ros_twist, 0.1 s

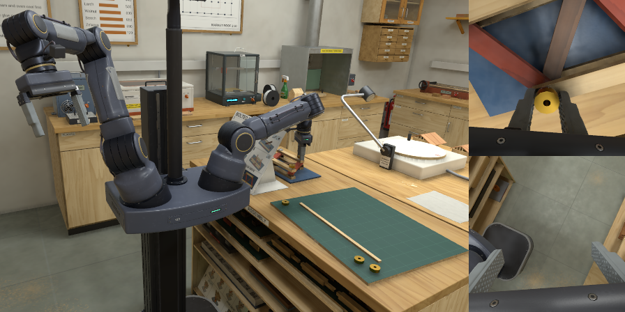R 254 -389 441, 35 20 -91, 50 -86 0, 110. L -154 717 73, 0 0 -100, -92 39 0, 29. Base. Camera 1159 -488 675, -80 50 -33, 51 86 4

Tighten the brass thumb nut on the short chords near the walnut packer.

right_twist: {linear: {x: 0.000, y: 0.000, z: 0.000}, angular: {x: 0.00, y: 0.00, z: 0.00}}
right_gripper: {position: 0.110}
left_twist: {linear: {x: 0.000, y: 0.001, z: 0.000}, angular: {x: -0.05, y: -0.03, z: -2.19}}
left_gripper: {position: 0.021}
cmd_vel: {linear: {x: 0.000, y: 0.000}, angular: {z: 0.00}}
